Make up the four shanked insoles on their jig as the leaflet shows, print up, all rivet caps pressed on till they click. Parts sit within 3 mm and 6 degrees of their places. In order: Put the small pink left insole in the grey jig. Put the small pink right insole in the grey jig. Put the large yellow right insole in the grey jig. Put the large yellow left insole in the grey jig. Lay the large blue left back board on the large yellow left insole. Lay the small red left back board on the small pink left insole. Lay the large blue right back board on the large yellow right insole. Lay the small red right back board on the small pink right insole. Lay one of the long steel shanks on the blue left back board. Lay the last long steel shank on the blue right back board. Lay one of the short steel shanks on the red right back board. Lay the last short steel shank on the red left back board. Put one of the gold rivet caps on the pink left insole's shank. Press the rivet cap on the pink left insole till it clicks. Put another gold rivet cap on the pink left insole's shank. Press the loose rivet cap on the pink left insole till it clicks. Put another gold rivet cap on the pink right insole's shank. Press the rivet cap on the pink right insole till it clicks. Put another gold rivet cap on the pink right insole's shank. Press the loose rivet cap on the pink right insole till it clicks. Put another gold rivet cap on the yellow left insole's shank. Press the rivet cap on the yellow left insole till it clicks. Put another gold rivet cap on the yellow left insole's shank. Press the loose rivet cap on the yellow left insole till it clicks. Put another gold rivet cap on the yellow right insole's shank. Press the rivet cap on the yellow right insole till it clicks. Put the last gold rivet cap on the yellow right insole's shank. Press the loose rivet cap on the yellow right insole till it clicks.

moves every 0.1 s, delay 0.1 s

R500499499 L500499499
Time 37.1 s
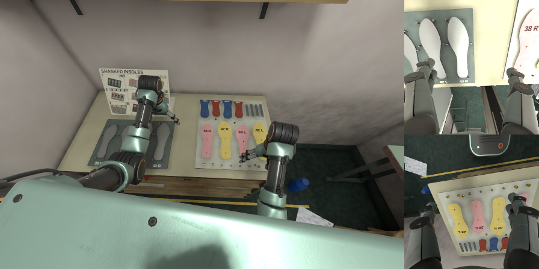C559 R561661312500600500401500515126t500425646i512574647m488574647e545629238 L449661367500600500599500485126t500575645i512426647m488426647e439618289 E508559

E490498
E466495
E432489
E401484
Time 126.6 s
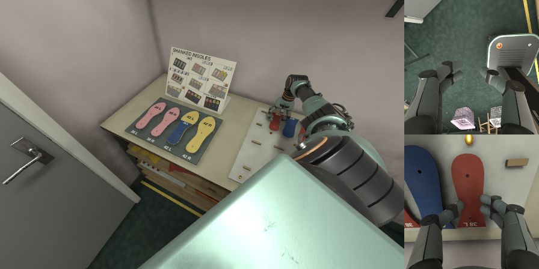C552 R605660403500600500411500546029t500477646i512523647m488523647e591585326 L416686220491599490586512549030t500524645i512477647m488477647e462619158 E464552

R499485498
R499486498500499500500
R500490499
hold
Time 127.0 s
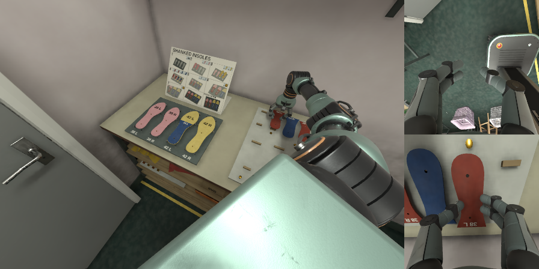C552 R605655403500600500411500545029t500477646i512523647m488523647e593583325 L416686220491599490586512549030t500524645i512477647m488477647e462619158 E464552

R500498499
hold
hold
R492498498500501500500
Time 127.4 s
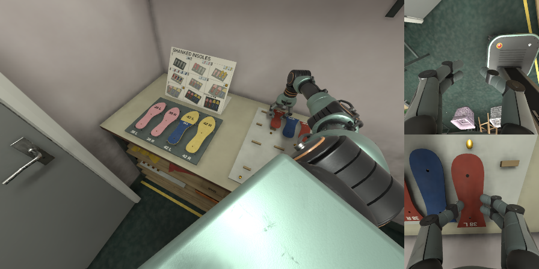C552 R605654403500600500411500545029t500477646i512523647m488523647e593583325 L416686220491599490586512549030t500524645i512477647m488477647e462619158 E464552

R482499498500502500500
R469499497500503500500
R458499495500503500500
R451498491500504500500
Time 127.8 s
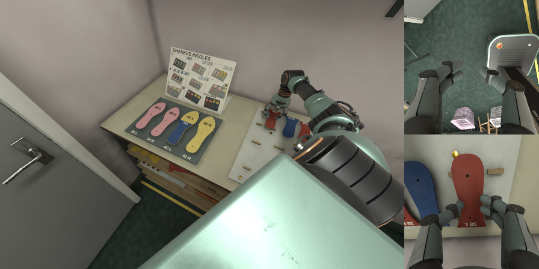C552 R593654402500600500413500548029t500477646i512523647m488523647e594585323 L416686220491599490586512549030t500524645i512477647m488477647e462619158 E464552

R449498488500504500500
R447499486500504501500
R449499485500504501500
R448499485500505500500
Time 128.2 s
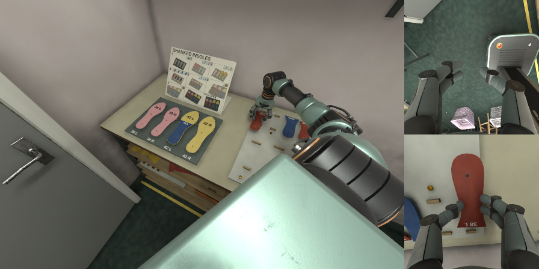C552 R571655397500600500416500554029t500477646i512523647m488523647e593589321 L416686220491599490586512549030t500524645i512477647m488477647e462619158 E464552

R448498486500505500500
R447498488500504501500
R447499490499504501500
R448499494499504500500
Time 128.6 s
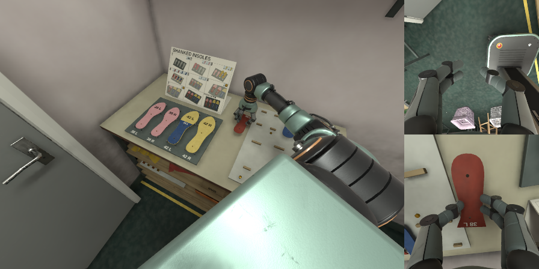C552 R549654392500600500419500559029t500477646i512523647m488523647e584600321 L416686220491599490586512549030t500524645i512477647m488477647e462619158 E464552

R448498499500504500500
R448498505500504500500
R449499511500504500500
R452499516500504500500
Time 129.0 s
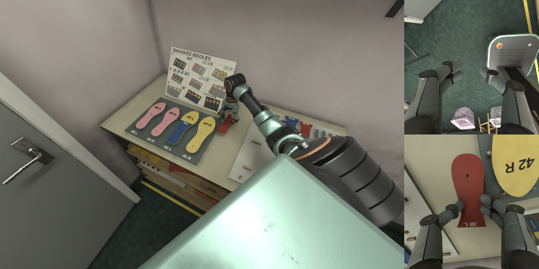C552 R528654395500600499423500564029t500477646i512523647m488523647e562609324 L416686220491599490586512549030t500524645i512477647m488477647e462619158 E464552

R458499518501503500500
R469498516501502500500
R480498511501502500500
R491498505
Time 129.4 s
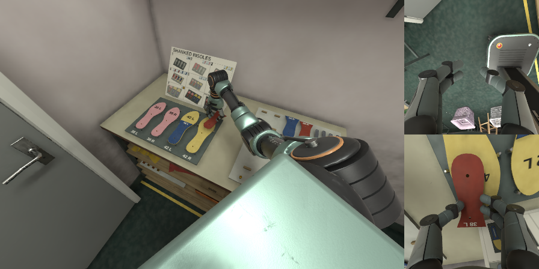C552 R514654401500600499426501567029t500477646i512523647m488523647e545607329 L417686220492599490586512549030t500524645i512477647m488477647e463619158 E464552

hold
hold
R501499499
hold
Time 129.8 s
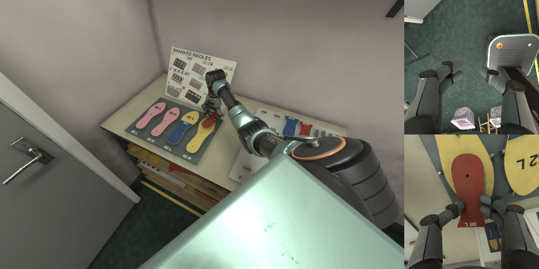C552 R513654402500600500426500567029t500477646i512523647m488523647e544606329 L417686220491599490586512549030t500524645i512477647m488477647e462619158 E464552

hold
R501499499
hold
R501499499
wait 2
B503502503
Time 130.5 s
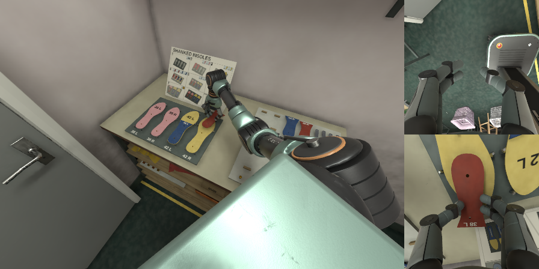C552 R513654402500600500426500567029t500477646i512523647m488523647e544607329 L416686220491599490586512549030t500524645i512477647m488477647e462619158 E464552

B511508511
B523516523
R495499500500500499500 B535524534
R493500501 B544531543
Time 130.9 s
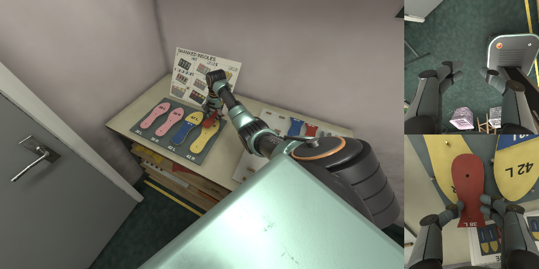C552 R512654402499600500426499567029t500477646i512523647m488523647e537607332 L415685221491599491586513549030t500524645i512477647m488477647e458619159 E464552

B549536548
B549537550
B548535549
B542530543
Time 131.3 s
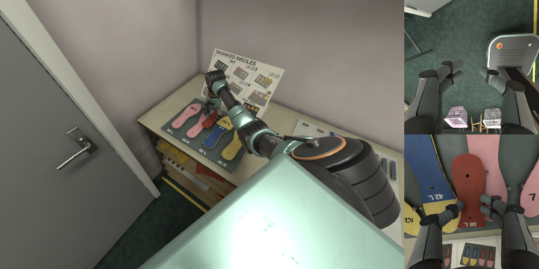C552 R514655402501600500426501567029t500477646i512523647m488523647e540606330 L417686220492599490586512549030t500524645i512477647m488477647e461619157 E464552

B534524535
B523517523
B511508511
hold
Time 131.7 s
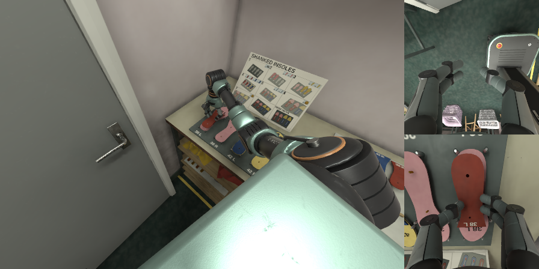C552 R514654401501600500426501567029t500477646i512523647m488523647e546607329 L418686220492599490586512549030t500524645i512477647m488477647e464619157 E464552

hold
hold
hold
hold
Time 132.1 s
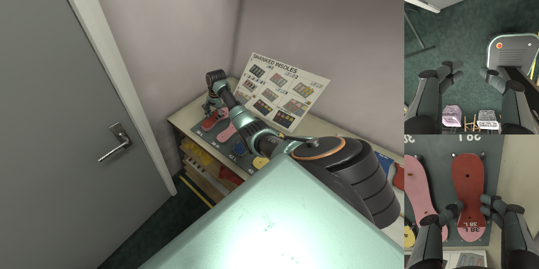C552 R513654402500600500426500567029t500477646i512523647m488523647e543606330 L416685220491599491586512549030t500524645i512477647m488477647e461619158 E464552

hold
hold
hold
hold
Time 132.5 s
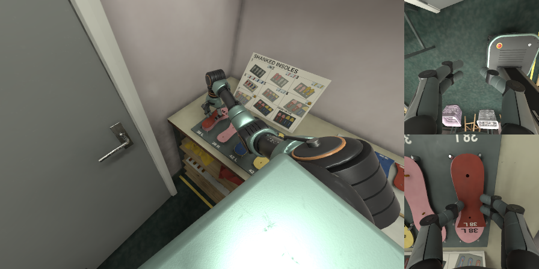C552 R514654402501600500426500567029t500477646i512523647m488523647e544606329 L417686220492599490586512549030t500524645i512477647m488477647e463619158 E464552

hold
R499500498
R499501497
R500502497
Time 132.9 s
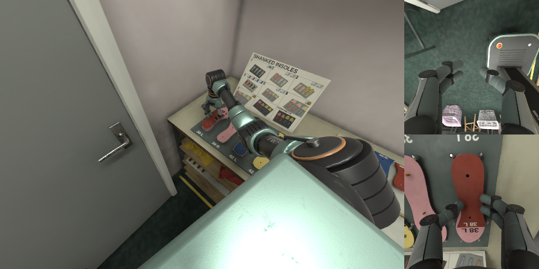C552 R513655402501600500426500567029t500477646i512523647m488523647e544607329 L417686220491599490586512549030t500524645i512477647m488477647e462619158 E464552

R501502498
hold
hold
hold
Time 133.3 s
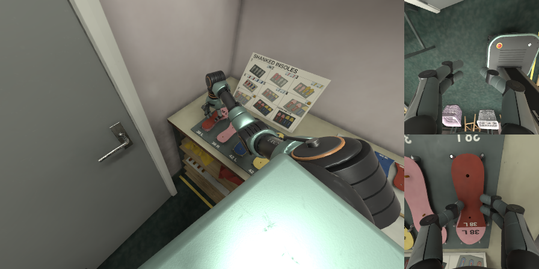C552 R513656401500600500426500567029t500477646i512523647m488523647e544607329 L417686220491599490586512549030t500524645i512477647m488477647e462619158 E464552

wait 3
R500499498
R501500498501499499500
R501502498
R501503498
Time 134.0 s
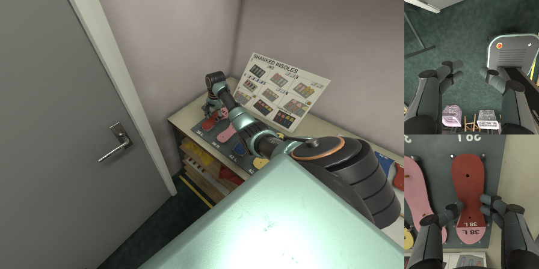C552 R514656401501600501425501567029t500477646i512523647m488523647e544608328 L417686220491599490586512549030t500524645i512477647m488477647e462619158 E464552

R500504498
R500504499
R500503499500501500500
R499502499
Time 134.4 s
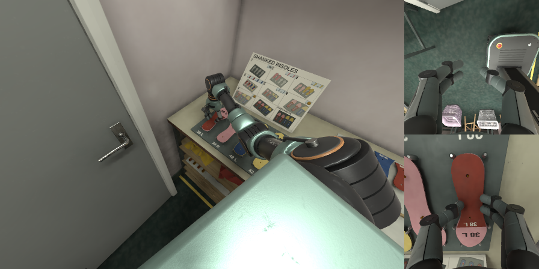C552 R514658401501600500426501567029t500477646i512523647m488523647e544608328 L417686220491599490586512549030t500524645i512477647m488477647e462619158 E464552

R499502498
hold
R500499499
hold
hold
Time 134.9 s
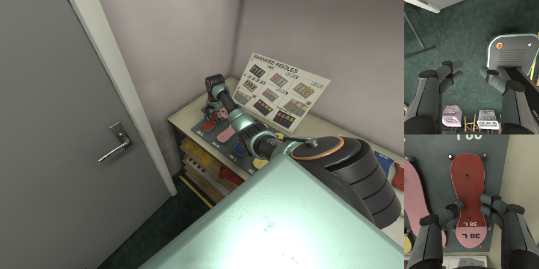C552 R513659401501600500426501567029t500477646i512523647m488523647e544608328 L416686220491599490586512549030t500524645i512477647m488477647e462619158 E464552

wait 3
Ri500488496
Rt500511496i500491498m500491498
Rt500502498i500498499m500498499
Rt500496500i500503500m500503500
Rt500495500i500504500m500504500
Rt500494500i500505500
Rt500497500i500503500
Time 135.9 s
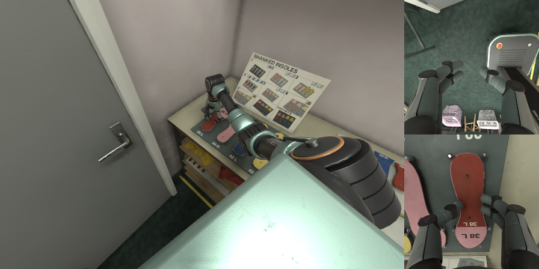C552 R513659401501600501426501567035t500474645i512525647m488526646e544608328 L417686220491599490586512549030t500524645i512477647m488477647e462619158 E464552

Ri500501500
hold
R500498499
hold
R500497499
R500495499
R501491499
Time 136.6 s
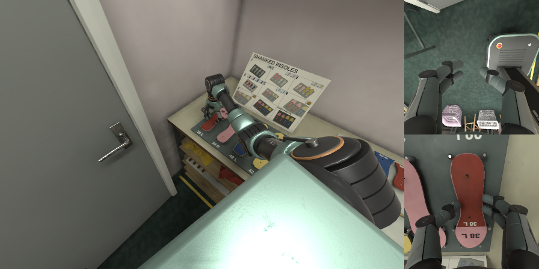C552 R513659401501600500426501567038t500472645i512527647m488527647e544608328 L417686220491599490586512549030t500524645i512477647m488477647e462619158 E464552

R501488499
R501488499
R500490499
R500494499
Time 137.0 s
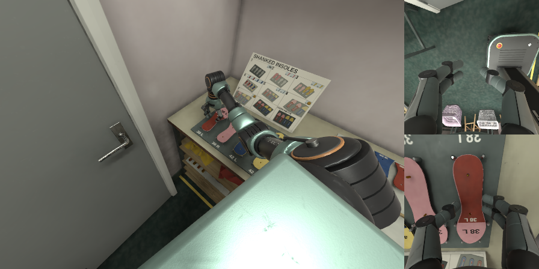C552 R513654401501600501426500567038t500472645i512527647m488527647e544607329 L417686220491599490586512549030t500524645i512477647m488477647e462619158 E464552

hold
hold
hold
B498499499
B491496495
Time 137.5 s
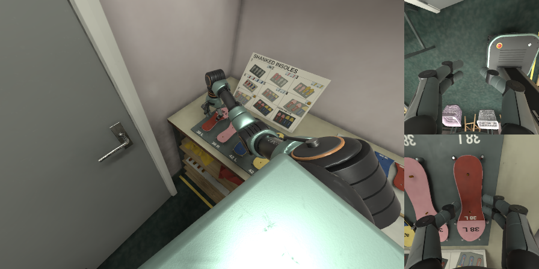C552 R513654401501600501426501567038t500472645i512527647m488527647e545607329 L417686220491599490586512549030t500524645i512477647m488477647e463619158 E464552

B481491490
B471486485
B462481481
B454478476
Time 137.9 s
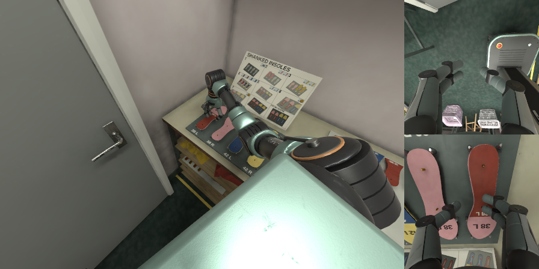C552 R514654400502600500426501567038t500472645i512527647m488527647e550607326 L417686220492599490586512549030t500524645i512477647m488477647e466619156 E464552

B448475473
B443473471
B440472469
B437471467
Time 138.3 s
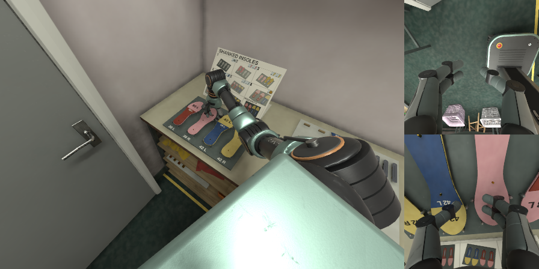C552 R514654401501600500426501567038t500472645i512527647m488527647e550607326 L417686220492599490586512549030t500524645i512477647m488477647e465619156 E464552

B438471467
B440472469
B443474471
B450477474
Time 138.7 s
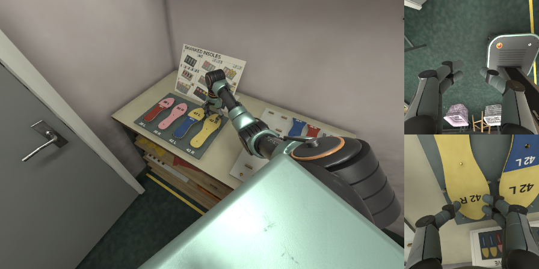C552 R513654401501600501426500567038t500472645i512527647m488527647e548607327 L416685220491599490586512549030t500524645i512477647m488477647e464619157 E464552

B456479477
B464483481
B473487486
B483492491
